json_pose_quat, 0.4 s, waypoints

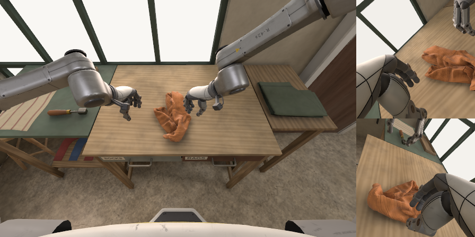R 548 -68 949, 0 0 -100, 54 84 0, 24, tips 15 31 134, 25 71 135, 6 72 136, -11 72 131. L 523 182 982, 0 -1 -100, -96 26 0, 55, tips 13 -15 134, 25 -87 136, 7 -86 135, -12 -87 132. Base. Head 0 53. Camera 131 1 1453, 60 0 -80, 0 -100 0
{"right": {"position": [0.548, -0.068, 0.949], "rotation": [0.000, -0.282, -0.959, -0.001], "gripper": 0.024, "thumb": [0.015, 0.031, 0.134], "index": [0.025, 0.071, 0.135], "middle": [0.006, 0.072, 0.136], "ring": [-0.011, 0.072, 0.131]}, "left": {"position": [0.523, 0.182, 0.982], "rotation": [0.000, 0.607, -0.795, 0.003], "gripper": 0.055, "thumb": [0.013, -0.015, 0.134], "index": [0.025, -0.087, 0.136], "middle": [0.007, -0.086, 0.135], "ring": [-0.012, -0.087, 0.132]}, "base": [0.000, 0.000, 0.000], "head": [0.001, 0.920]}

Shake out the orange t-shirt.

{"right": {"position": [0.560, -0.035, 0.934], "rotation": [-0.002, -0.133, -0.991, 0.000], "gripper": 0.026, "thumb": [0.015, 0.029, 0.135], "index": [0.025, 0.072, 0.136], "middle": [0.006, 0.073, 0.135], "ring": [-0.011, 0.073, 0.131]}, "left": {"position": [0.523, 0.183, 0.982], "rotation": [0.000, 0.612, -0.791, 0.004]}, "base": [0.001, 0.000, 0.000]}
